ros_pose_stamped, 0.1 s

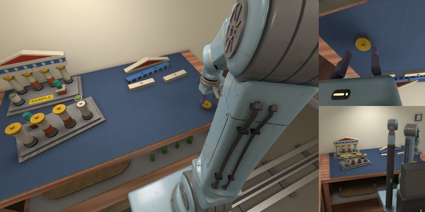R 332 -172 59, 0 0 -100, 0 100 0, 51. Base. Camera 12 155 505, 61 -25 -75, -39 -92 0
pose: {position: {x: 0.3324, y: -0.1719, z: 0.0591}, orientation: {x: -0.001, y: -1.000, z: 0.000, w: 0.000}}
gripper: {position: 0.0511}
base: {forward: 0.0000, left: 0.0000, turn_left: 0.000}

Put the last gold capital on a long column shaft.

pose: {position: {x: 0.3324, y: -0.1719, z: 0.0510}, orientation: {x: -0.001, y: -1.000, z: 0.000, w: 0.000}}
